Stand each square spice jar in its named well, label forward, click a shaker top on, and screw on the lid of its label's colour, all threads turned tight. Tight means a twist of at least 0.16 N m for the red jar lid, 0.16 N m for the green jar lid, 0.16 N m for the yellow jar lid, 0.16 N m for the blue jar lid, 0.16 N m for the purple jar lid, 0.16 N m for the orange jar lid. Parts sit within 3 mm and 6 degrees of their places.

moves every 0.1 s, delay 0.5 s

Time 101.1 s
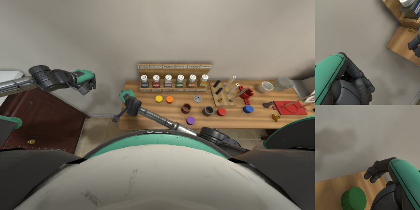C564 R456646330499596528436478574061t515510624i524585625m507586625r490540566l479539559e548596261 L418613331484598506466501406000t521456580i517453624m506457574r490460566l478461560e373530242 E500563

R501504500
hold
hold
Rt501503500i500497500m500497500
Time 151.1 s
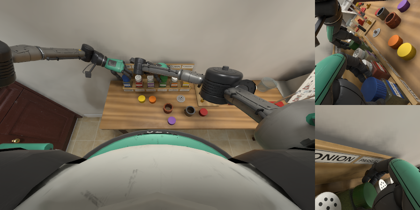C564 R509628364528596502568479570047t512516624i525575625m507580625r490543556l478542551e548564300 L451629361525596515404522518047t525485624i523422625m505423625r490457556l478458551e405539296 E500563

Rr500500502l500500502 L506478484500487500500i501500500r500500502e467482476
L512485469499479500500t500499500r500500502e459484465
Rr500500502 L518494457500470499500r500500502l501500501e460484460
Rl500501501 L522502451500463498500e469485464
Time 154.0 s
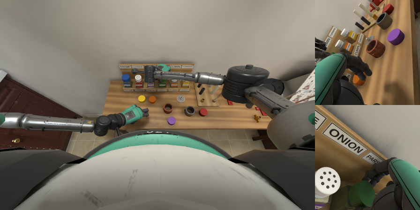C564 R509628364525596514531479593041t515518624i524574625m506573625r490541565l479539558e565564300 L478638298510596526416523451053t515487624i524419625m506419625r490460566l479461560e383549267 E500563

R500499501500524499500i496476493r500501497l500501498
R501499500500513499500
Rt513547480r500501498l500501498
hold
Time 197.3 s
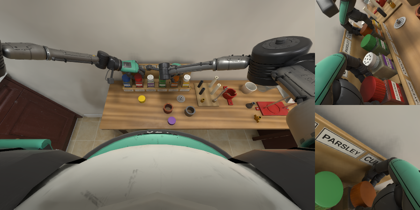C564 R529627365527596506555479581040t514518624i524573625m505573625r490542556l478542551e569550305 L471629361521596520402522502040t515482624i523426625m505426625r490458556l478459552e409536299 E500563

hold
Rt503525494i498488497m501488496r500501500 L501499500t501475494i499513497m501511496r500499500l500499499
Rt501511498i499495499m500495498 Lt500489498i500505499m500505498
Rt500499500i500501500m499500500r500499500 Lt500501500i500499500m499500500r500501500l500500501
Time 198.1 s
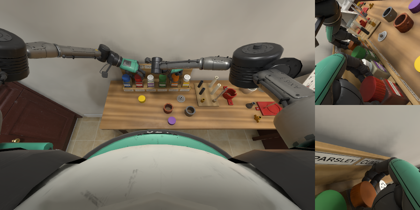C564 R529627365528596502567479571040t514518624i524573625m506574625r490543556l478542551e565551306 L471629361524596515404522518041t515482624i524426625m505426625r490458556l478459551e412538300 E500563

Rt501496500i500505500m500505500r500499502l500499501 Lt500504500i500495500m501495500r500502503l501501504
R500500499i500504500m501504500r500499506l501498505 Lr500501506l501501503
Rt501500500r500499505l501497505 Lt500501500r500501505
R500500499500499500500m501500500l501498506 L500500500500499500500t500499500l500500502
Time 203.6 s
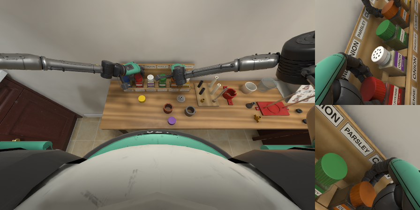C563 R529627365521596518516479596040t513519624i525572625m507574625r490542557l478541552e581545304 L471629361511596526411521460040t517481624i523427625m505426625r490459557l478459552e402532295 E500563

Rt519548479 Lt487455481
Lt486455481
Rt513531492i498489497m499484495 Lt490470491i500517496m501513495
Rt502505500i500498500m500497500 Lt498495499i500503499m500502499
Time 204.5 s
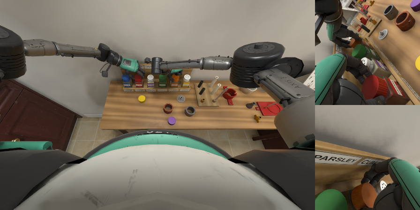C564 R528627365528596502566479572038t506519624i525569625m507574626r490543556l478542551e565551305 L470629362522596515403520516038t527480624i523425626m504428625r490457556l478459551e412536300 E500563

Rt507493499i499513500m500508499r500499504l500499503 Lt490507501i500495500m502493500r500501503l501503503
Rt508496500i499510500m500504499r500497505l501498506 Lt488506501i501498500m502495500r500502506l500502505
Rt505501501i499503500m499500500r500499506l500500504 Lt489501501i501501500
R499496500i499498500m499497500r500500504l500500502 L500496500t495498500l500500502
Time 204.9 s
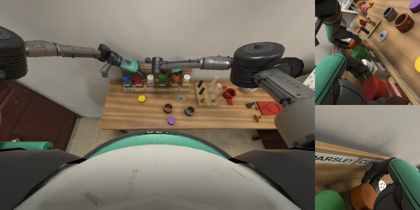C564 R529627365528596502567479571044t505515624i525572625m507576626r490543556l478542551e565551306 L471629361524596515404521518044t528483624i523423626m504426626r490457556l478459551e412537301 E500563

R498488499r500500504l500500502 L500489500r500500502l501500502
R492483496500497500500t501502500m500499500r500500502 L497483498500498500500t500498500r500500502e487490494
R479485488500490500500r500500502 L492483492500494500500r500500502e477489488
R465490481500480500500l501500501 L485487486500487500500t500499500r500500502l500500502e466489479
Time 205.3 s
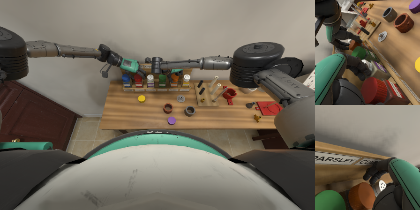C564 R529627365528596502567479571060t513509623i524584625m507583625r490540560l478540555e565551306 L471629361524596515404522518057t518490625i523418626m506419626r490459560l478461555e412537300 E500563

R455493476501468500500r500500501l501500501 L477492479500478499500r500500502
R453498473500460501500e507489502 L473498475500470499500
R455501474500456501500l500499501e509487502 L472502473500466499500r500501501
R458503476500455501500e510487501 L475504474500465499500
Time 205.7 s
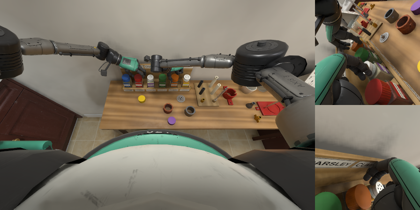C564 R526623364528596503565479573054t514512624i523581625m506581625r490540565l478540558e566549306 L470624361524596515404521516054t515488625i524419626m506419626r490459563l479461558e407534298 E500563

R461506477500455501500e511490500 L476506476500465499500
R462509479500455502500e510491500 L476507477500465500500
R462514479499455502500e507494500 L474510475500466500500e479516461
R462518480499456502500e502498500 L474510475500469500500e482521461
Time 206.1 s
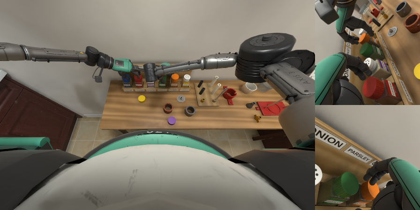C564 R511621356525596514533478592053t515513624i523581625m506581625r490540566l479540559e567546307 L462622354519596521403521489053t515487625i524419626m506419626r490459565l479461559e394530288 E500563

R463526481500457502500e496505500 L475508479500477500500
R468534483500461502500e492512499 L483505486500486500500
R480536489499470501500 L492502494500493500500
R491528496499481501500
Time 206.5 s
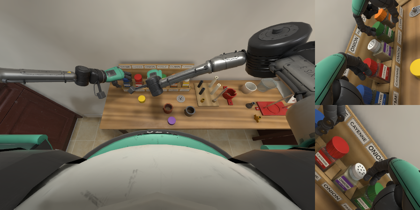C564 R492624347509596527465478591053t515513624i523581625m506581625r490540566l478539559e571541307 L451624343506596528423522440053t515487625i524419626m506419626r490460566l479461559e380531269 E500563

R498517499500491501500
R500505500500497501500
hold
hold
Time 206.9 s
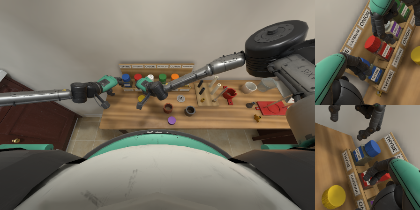C563 R477635339493596527422478558053t515513624i523581625m506581625r490540566l478539559e568544308 L442627336498596528444522420053t515487625i524419626m506419626r490460566l479461559e377535260 E500563

hold
R496506502t500498500i500501500m500502500
R493513503t500496500i500503500m500504500 L500500500
R494518502e496522493
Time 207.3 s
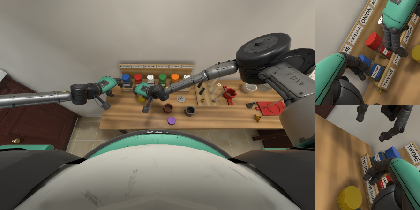C564 R476641338489596526415478548053t515513624i523581625m506581625r490540566l478539559e568547306 L442627336497596528445522419053t515487625i524419626m506419626r490460566l479461559e377535260 E500563

R498518501
R500518500
R500516500
R500510500
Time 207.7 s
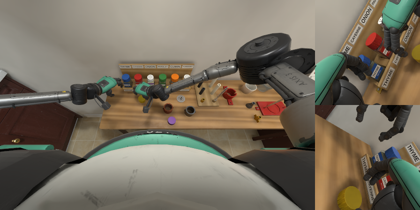C564 R474642339489596526415478548055t515512624i523582625m506582625r490540566l478539559e566550306 L442627336497596528445522420053t515487625i524419626m506419626r490460566l479461559e377535260 E500563

R500504500
hold
R501503500
Rt501504500i500497500m500497500 Lt500503500i500497500m500497500
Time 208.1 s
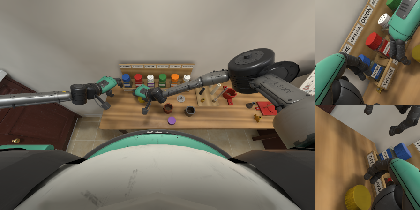C564 R474650339489596526415478548060t515509624i523584625m506585625r490540566l478539559e565558303 L442627336497596528445522420053t515487625i524419626m506419626r490460566l479461559e377535260 E500563

Rt501510500i500491500m500492500 Lt500504500i500496500m500496500
Rt501514500i500487500m500488500
Ri500488500m500488500
Rt501510500i500491500m500489500
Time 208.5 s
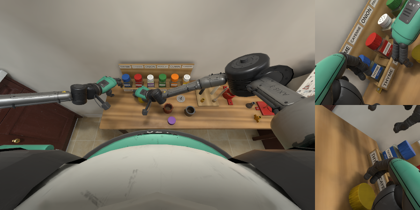C563 R473651340490596526415478548060t514509624i523584625m506585625r490540566l478539559e565558303 L442627336497596528445522420053t515487625i524419626m506419626r490460566l479461559e377535260 E500563

Rt502508500i500497500m500498499r500500499
Rt503520496i499493498m500494497r500500497l501501498
Rt504530492i498489497m500490495
R501500500t504528493m500489496r500500497l501501497 L502500499
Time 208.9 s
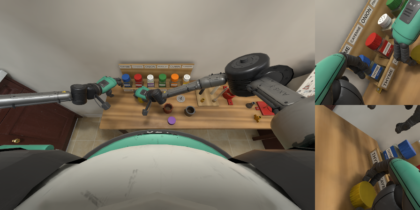C564 R474651339490596525415478548044t513517624i524575625m506576625r490540566l478539559e565558303 L442627336497596528445522420060t515491625i524415626m506415626r490460566l479461559e377535260 E500563

R503488501t503529493i498484497m500485496r500500497 L511501490500501500500
R508474502500501501500l500500498 L523501479500502500500
R522463504501504500500r500500497l500500498e525469507 L537501467500504500500
R538462504500506500500t503529492l500500498e536466503 L546502460500506500500
R551466506500508500500e545468496 L552503458500509500500
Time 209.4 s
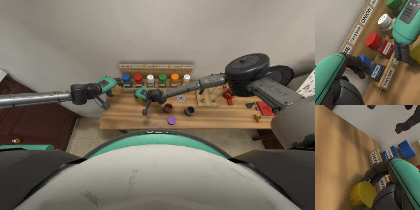C564 R474651339490596526415478548041t514519624i524574625m506575625r490540564l479540558e565558303 L442627336497596528445522420061t515491625i524415626m506415626r490460566l479461559e377535260 E500563

R557472507499509500500r500501497l500501498e548474489 L553503460500510500500
R559477508499510500500e546478484 L555504463500510500500
R560481508500511500500e545481479 L557505466500511500500
R561484508500511499500r500501499l500501498 L559505471500511500500
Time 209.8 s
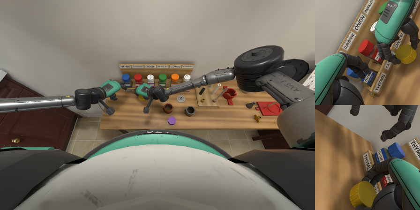C564 R480641340490596527417477551040t514518624i524573625m506574625r490540560l479540555e575548305 L453628326499596528442522422061t515491625i524415626m506415626r490460566l479461559e378538262 E500563

R561487508500511499500 L560506474500511499500
R561489508499511500500e541494466 L562508479499511499500e544527536
R561489508500511500500r499501499e538494464 L563510484500510500500e551525536
R561490508500510500500e534496461 L563513491500509500500e555525531
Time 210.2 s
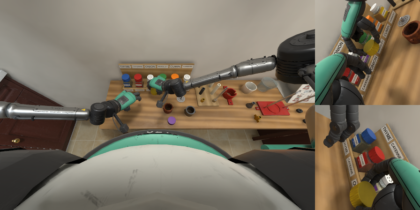C564 R499630343493596527423477560040t514518624i524573625m506574625r490541558l478541553e590540301 L472629312502596528433522429061t515491625i524415626m506415626r490460566l479461559e382543269 E500563

R559491508500508500500e529495463 L560516494500508499500e554524521
R551494507499506500500 L547521497500506499500e543521512
R538495506500504499500 L531521499500504499500
R520498503 L514515500
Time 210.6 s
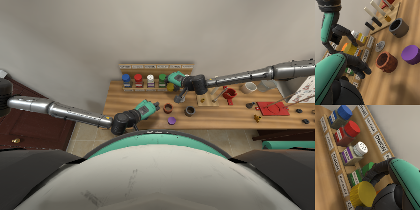C564 R528624346498596528435477572040t514518624i524573625m506574625r490542557l478542551e611535285 L499632300507596527422522442061t515491625i524415626m506415626r490460566l479461559e403556288 E500563

R507499501500501500500
R500500500 L499501501
hold
L499502500
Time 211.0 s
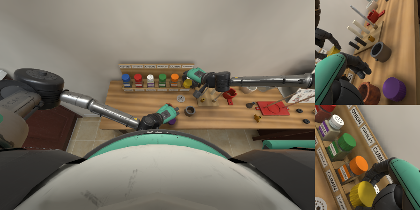C564 R548621349500596528442477578040t514518624i524573625m506574625r490543556l478542551e619533274 L519638298510596527417522449061t515491625i524415626m506415626r490460566l479461559e418563294 E500563

L498510499
L497521498
L497526499
L498525499500501500500e505510495
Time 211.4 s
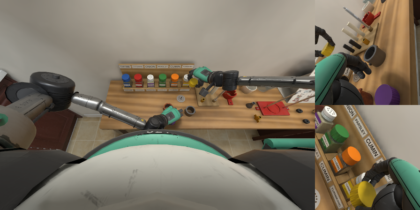C564 R554621350501596528444477580040t514518624i524573625m506574625r490543556l478542551e621532271 L524642298510596526416523450061t515491625i524415626m506415626r490460566l479461559e422566294 E500563

L499516500e505505498
Le503502499
hold
Rt502530492m500487496r500501500 Lt503501500
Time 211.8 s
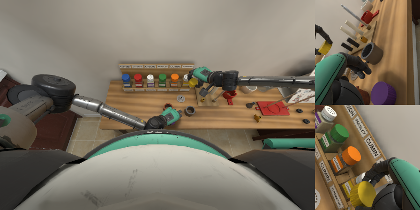C564 R554621350501596528444477580040t514518624i524573625m506574625r490543556l478542551e621532272 L523648298510596526416523450061t515491625i524415626m506415626r490460566l479461559e422570291 E500563

Lt503497500i500501499m500503499
Lt502491500i500507499m500509499
Lt502487501i500511500m500512500
Li500512500m500512500
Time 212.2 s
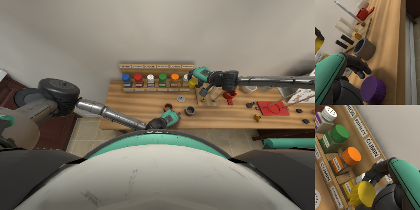C563 R554621350501596528444477580040t514518624i524573625m506574625r490543556l478542551e621532272 L523652298510596526416522451060t513490624i524415626m506415626r490460566l479461559e424570292 E500563

Lt503489500i500512500m500510500
Lt503496499i500501500m500502499
Lt504485497i499504499m500506498r500500498l500500498
Lt504473494i498509498m500510496r500500497l501500497
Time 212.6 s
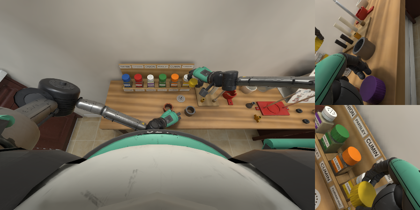C563 R554621350501596528444477580040t514518624i524573625m506574625r490543556l478542551e621532272 L523652297510596526416522451054t513488624i524419625m506421625r490460566l479461559e424570292 E500563

R500499501500498500500 L499501502t505471493i499511497m500512496
R498497507500490500500 L499488503500498499500t505470493i499514497m500515495r500500497l501499497
R497495513500481500500 L497472505501494499500i499515497r500500497
R495494517500471500500 L490456510501485500500t503471493l500500498e489488504
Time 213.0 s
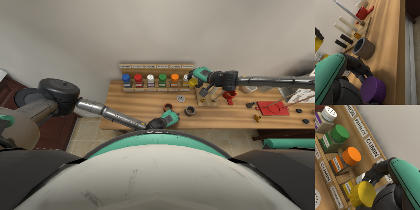C564 R554621350501596528444477580040t514518624i524573625m506574625r490543556l478542551e621532272 L523652297510596526416522451043t512484624i524426626m506426626r490460566l479461559e424570292 E500563

R496494517500465500500 L482449517500475500500t503471492r500500497l500500498e489489503
R497493517500463501500 L475450528500466500500e492494501
R497494516500462501500e476497529 L472457536500460499500r500499497l500499498e498500499
R496496516500462501500e476514527 L471465544500456500500e507504501
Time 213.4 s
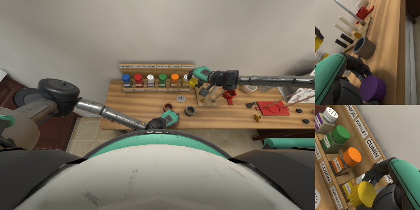C564 R553620351500596528440477576040t514518624i524573625m506574625r490543556l478542551e620531272 L522651298510596526416522450040t514481624i524426625m506427625r490460563l479461556e423570292 E500563

R497500516500463500500e473526527 L473471549500454500500e517506503
R497505514499467500500e470531525 L476478554500453501500t503471492r499499499l500499499e525508505
R498508511499474500500e470531521 L477482557501453500500e531507506
R499507506499485500500e480521513 L478487559501454500500e535505507
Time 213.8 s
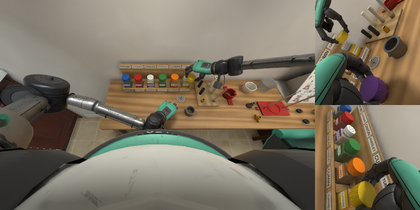C564 R551617358486596525410477536040t514518624i524573625m507574625r490543556l478542551e611523286 L514630307500596528441523423040t514482624i524426625m507428625r490460559l479460553e418566292 E500563

L478489560500456500500r500499499l500499499e538501509
L480494560500460500500e540497510
R500499499 L482499558500465500500e541493509
L486507546501474501500e537493506
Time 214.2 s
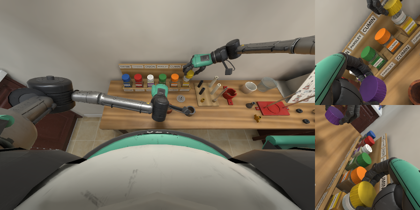C564 R549618364476596515403478489040t514518624i524573625m507574625r490543556l478542551e599534296 L503620327484596522498522402040t514482624i524426625m507428625r490459557l478459552e426569294 E500563

L490512531501483501500
L495510515501492500500
L498504505
hold
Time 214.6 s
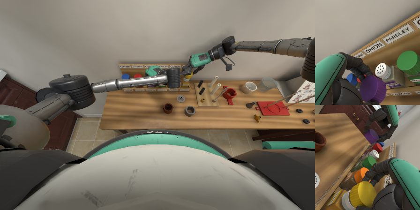C564 R549619365475596512404478481040t514518624i524573625m507574625r490543556l478542551e597536297 L494617351474596509552522418040t514482624i524426625m507428625r490458556l478458551e442568297 E500563

hold
hold
hold
R502504499502499503500 L502504501500500504500
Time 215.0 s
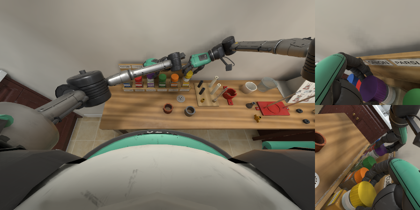C564 R548619365475596512404477481040t514518624i524573625m507574625r490543556l478542551e597536297 L491621362472596503568522430040t514482624i524426625m507428625r490458556l478458551e449567298 E500563

R503507498503499506500 L504508501500500507500
R502508498502500505500 L504508500500500506500
R499506500 L500505500t502471492r500499500
R496505502 L496505500
